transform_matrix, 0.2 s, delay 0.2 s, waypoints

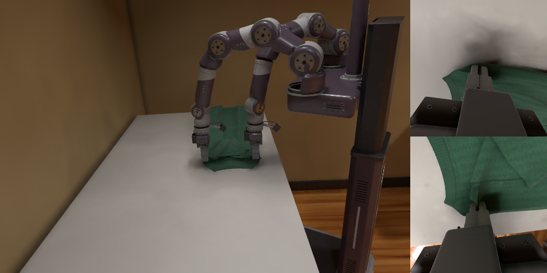R 266 164 32, 0 1 -100, 50 -87 0, 4. L 454 271 31, 0 0 -100, 50 -86 0, 5. Base. Camera -253 1242 657, 53 -74 -40, -83 -55 -8
right matrix: 0.868 0.497 0.004 0.266 0.497 -0.868 0.008 0.164 0.007 -0.005 -1.000 0.032; gripper: 0.004
left matrix: 0.864 0.503 -0.001 0.454 0.503 -0.864 -0.001 0.271 -0.001 0.000 -1.000 0.031; gripper: 0.005
base: 0.000 0.000 0.000

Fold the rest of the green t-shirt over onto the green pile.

right matrix: 0.866 0.499 0.000 0.264 0.499 -0.866 0.005 0.165 0.002 -0.005 -1.000 0.032; gripper: 0.002
left matrix: 0.866 0.501 -0.004 0.452 0.501 -0.866 0.004 0.273 -0.002 -0.005 -1.000 0.031
